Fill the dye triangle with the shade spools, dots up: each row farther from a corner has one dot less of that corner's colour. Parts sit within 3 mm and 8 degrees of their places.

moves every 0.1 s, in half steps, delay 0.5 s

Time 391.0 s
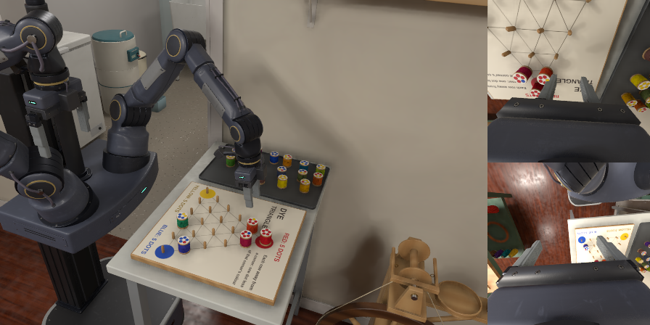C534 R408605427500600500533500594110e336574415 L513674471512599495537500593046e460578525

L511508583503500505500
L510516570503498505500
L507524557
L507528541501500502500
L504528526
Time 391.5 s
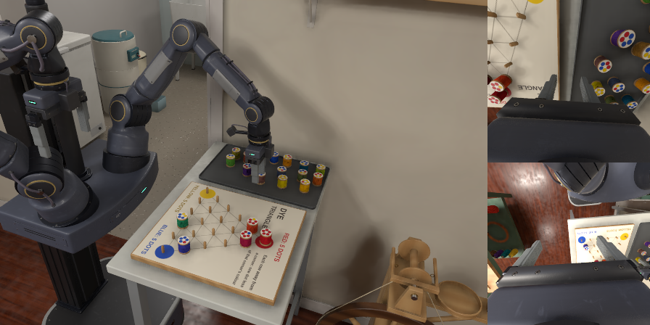C534 R408605427500600500533500594110e336574415 L518674501504600498537500593046e461576541

L501524513
L499518504
L500510502
L500504500
hold
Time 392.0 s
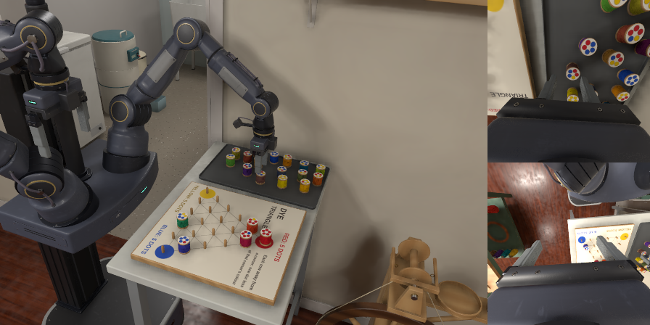C534 R408605427500600500533500594110e336574415 L520678518500600500536500593046e462577548

hold
L500514500e507506504
L500528500e514512503
L498540501
L498538500500500500481
L498528500
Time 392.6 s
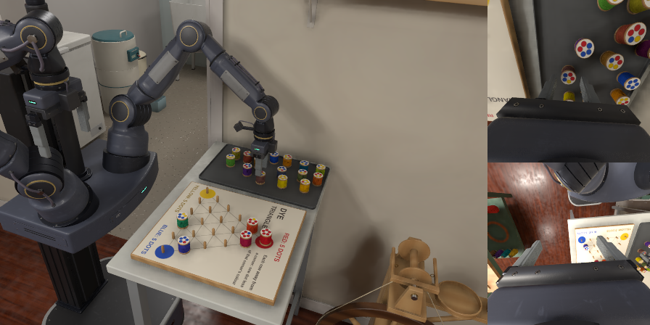C534 R408605427500600500533500594110e337574415 L521682520500600500536500593046e463578549

L500516502
L498508501
hold
hold
L500506502500500500492
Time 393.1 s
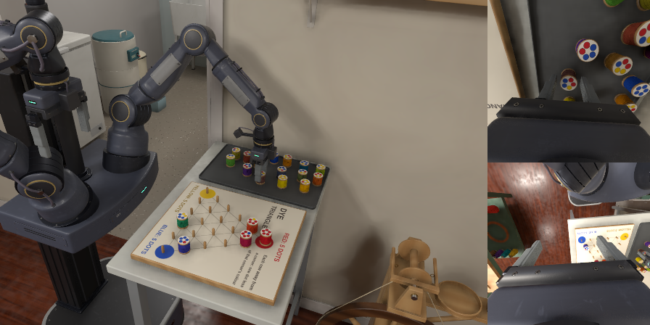C534 R408605427500600500533500594110e336574415 L521688520500600500537500593046e467581548

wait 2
L500494502
L498478501
L496448499
L496426493
L487422476500502500500
L478432456
L465458430500502500500
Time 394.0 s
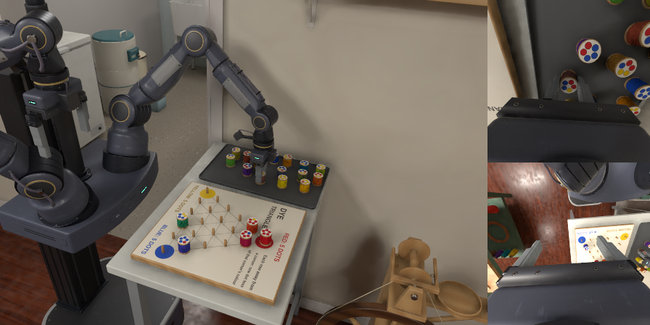C534 R408605427500600500533500594110e336574415 L521689520500600500536500593032e466581548

L455480411500504500500
L448496399
L448500397500504500500
L448502397
L448502397500504500500
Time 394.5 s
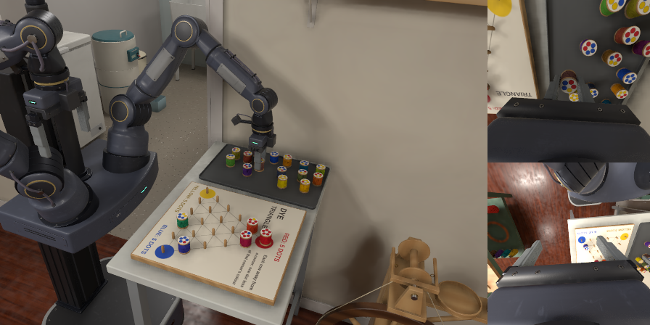C534 R408605427500600500533500594110e336574415 L518672515500600500537500593032e459575549

L448502399500504500500
L450502400498504500500
L451502404498504501500
L454502409
L460502419500502500500
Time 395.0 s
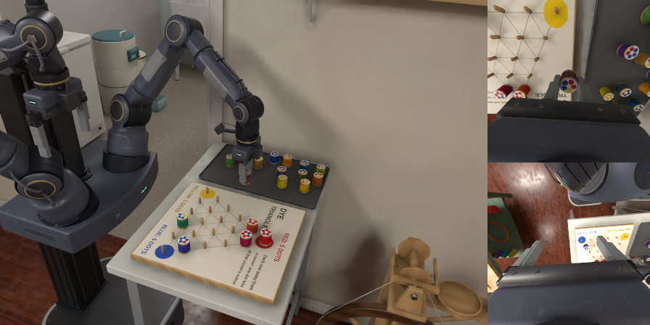C534 R408605427500600500533500594110e337574415 L504670486500600500540500592032e457574534

L463504430
L470510444498502500500
L476518455
L486522472
L491522486
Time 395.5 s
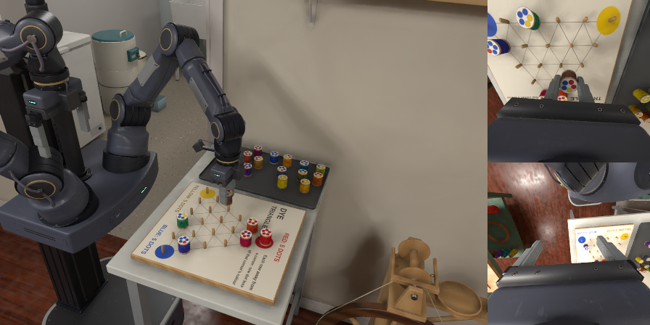C534 R408605427500600500533500594110e336574415 L493670463500600500543500590032e456576522

L497516495
L498510500
hold
L500502502
hold
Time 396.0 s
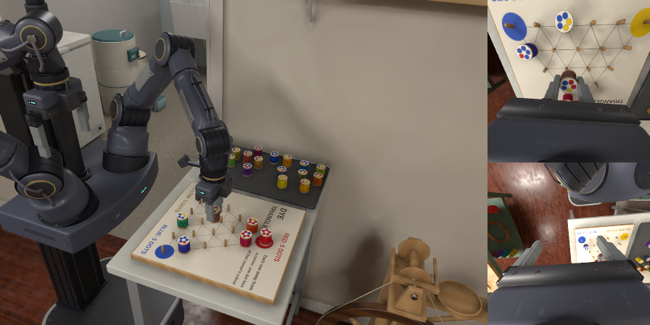C534 R408605427500600500533500594110e336574415 L486673448500600500544500590032e455580511

hold
L500516502
L500532502
L500542502
L498542501
L498532501
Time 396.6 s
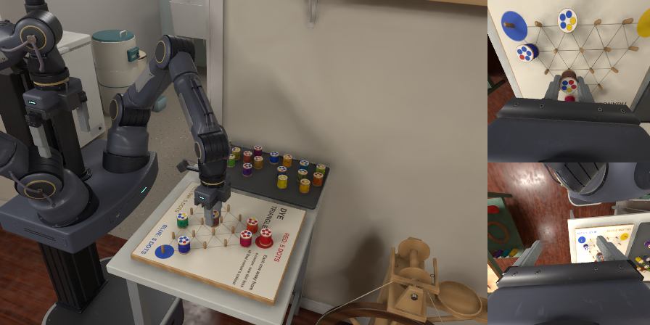C534 R408605427500600500533500594110e336574415 L485675448500600500544500590032e455580510

L500522502500502500514
L500512502
L500506500500500500500
hold
hold
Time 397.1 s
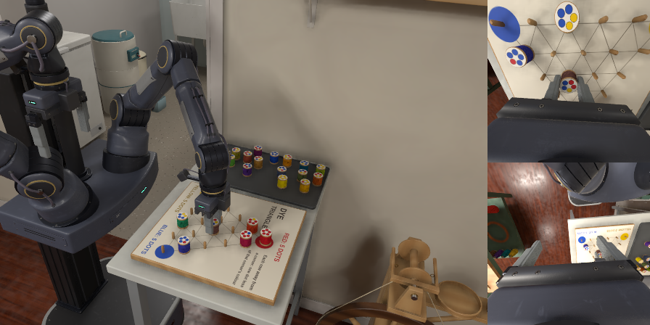C534 R408605427500600500533500594110e336574415 L485684448500600500544500590032e457583508

hold
hold
hold
L500488502
L500474502
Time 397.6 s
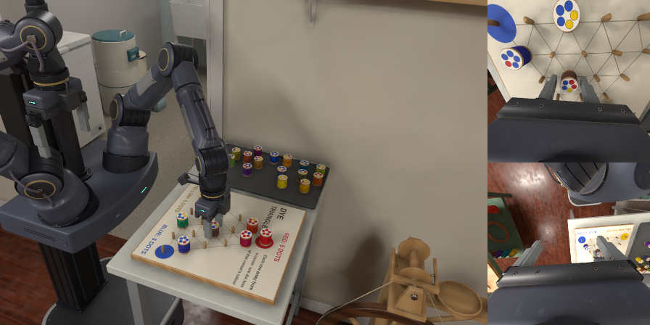C534 R408605427500600500533500594110e336574415 L485685448500600500544500590046e457584507

L503458505
L509452514500502500500
L527458535500504500500
L546476558500506500500
R500502502 L562492578500506500500
L568500586500508500500
L571502591500510500500
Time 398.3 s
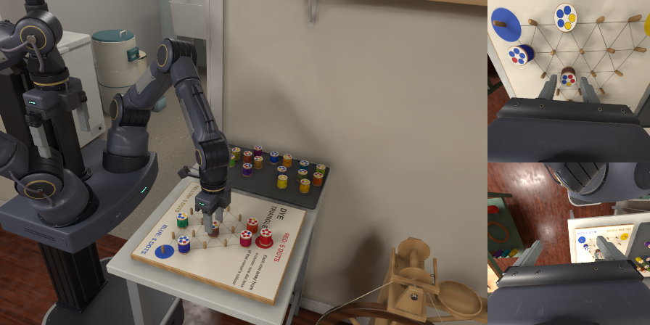C534 R408605427500600500533500594110e336574415 L486679448500600500545500589046e456582509

L573502593502512500500
L573500593502512500500
L573502591500512500500
L574502589500510498500
L571502591500510498500
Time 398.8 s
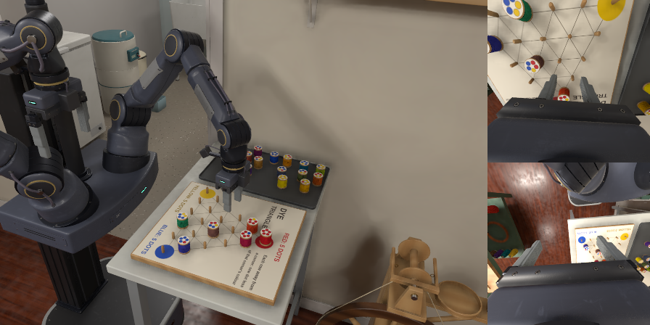C534 R408605427500600500533500594110e336574415 L500674466500600499550501587046e459579521

L568500586500510500500
L570502586500510500500e527524543
L562508578500508500500
L552514566500506500500
L541520553500506498500
